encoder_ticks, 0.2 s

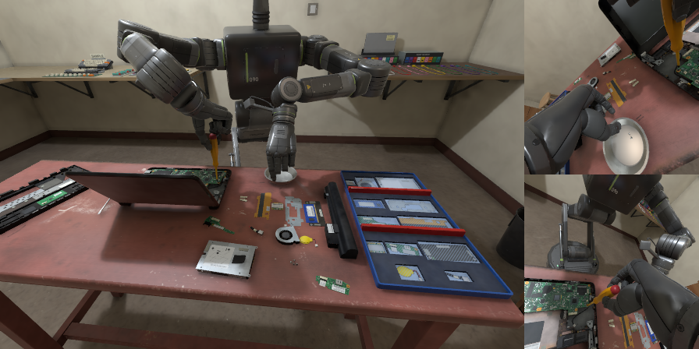R joints 114 31 -114 59 146 -101 -111, 520 -206 141, -11 1 -99, -74 67 9, 8, tips 16 30 124, 16 60 126, 7 45 63, -10 43 56, -22 41 51. L joints 90 16 -90 95 47 -71 65, 550 -47 44, 0 0 -100, -94 34 0, 9, tips 15 -30 125, 15 -64 126, 6 -43 75, -10 -40 66, -21 -39 60. Torso joints 175. Base. Camera 1098 -164 399, -83 12 -54, 16 99 -2
3339,2397,747,2724,3713,896,785,8,16,30,124,16,60,126,7,45,63,-10,43,56,-22,41,51,3076,2233,1028,3128,2586,1245,2788,9,15,-30,125,15,-64,126,6,-43,75,-10,-40,66,-21,-39,60,175,0,0,2048

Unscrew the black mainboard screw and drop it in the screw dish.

3324,2542,829,2875,3684,1103,1080,0,17,39,122,17,51,124,7,45,63,-10,43,56,-22,41,51,3077,2233,1028,3128,2586,1245,2788,9,15,-29,124,15,-64,126,6,-44,74,-10,-39,66,-21,-39,59,175,0,0,2048
